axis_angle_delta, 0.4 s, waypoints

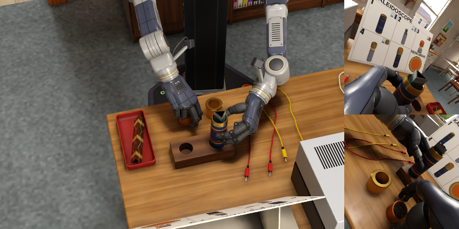R 469 -98 33, 0 0 -100, 80 59 0, 58, tips 15 10 124, 24 83 125, 6 83 125, -10 40 66, -21 39 59. L 580 -13 97, 17 -91 -37, -98 -18 0, 35, tips 15 -21 124, 24 -70 125, 7 -72 125, -10 -43 56, -22 -42 51. Base. Camera 1470 -126 1311, -62 -1 -79, 4 100 -4

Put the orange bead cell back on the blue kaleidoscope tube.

right position: 0.0 0.0 -0.8; gripper: 5.5; thumb: 0.0 0.5 0.0; index: 0.0 -0.4 0.0; middle: 0.0 -0.4 0.0; ring: 0.0 0.0 0.0; little: 0.0 0.0 0.0
left position: 0.0 0.0 0.0; rotation: -0.41 -0.72 -0.56 0.1; gripper: 2.1; thumb: 0.1 -3.5 -1.2; index: -0.2 1.7 -0.5; middle: -0.1 1.9 -0.8; ring: 0.0 0.1 0.0; little: 0.0 0.0 0.0
base: 0.0 0.0 0.0
